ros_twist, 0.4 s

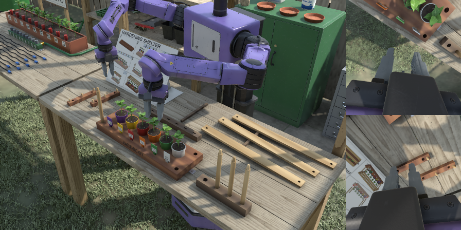R 513 -239 200, 0 1 -100, 98 -18 0, 22. L 570 247 262, 1 0 -100, -57 82 -1, 36. Base. Camera 1118 1136 1008, -47 -66 -58, -81 58 -1

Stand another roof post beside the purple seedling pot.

right_twist: {linear: {x: -0.107, y: -0.233, z: -0.023}, angular: {x: 0.00, y: 0.00, z: 0.00}}
right_gripper: {position: 0.022}
left_twist: {linear: {x: -0.099, y: 0.246, z: -0.012}, angular: {x: 0.00, y: 0.00, z: 0.00}}
left_gripper: {position: 0.036}
cmd_vel: {linear: {x: 0.000, y: 0.000}, angular: {z: 0.000}}
